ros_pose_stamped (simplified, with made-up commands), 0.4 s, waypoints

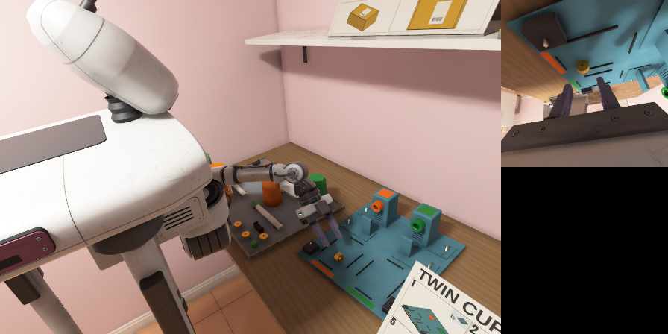R 588 -43 883, 4 -64 -77, 100 5 0, 43. Base. Camera 141 -529 1508, 37 80 -48, 86 -48 -15
pose: {position: {x: 0.5883, y: -0.0431, z: 0.8831}, orientation: {x: 0.647, y: 0.682, z: -0.234, w: 0.249}}
gripper: {position: 0.0432}
base: {forward: 0.0000, left: 0.0000, turn_left: 0.000}

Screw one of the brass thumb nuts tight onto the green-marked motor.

pose: {position: {x: 0.5903, y: -0.0609, z: 0.8300}, orientation: {x: 0.649, y: 0.680, z: -0.238, w: 0.245}}
base: {forward: 0.0000, left: -0.0001, turn_left: 0.000}
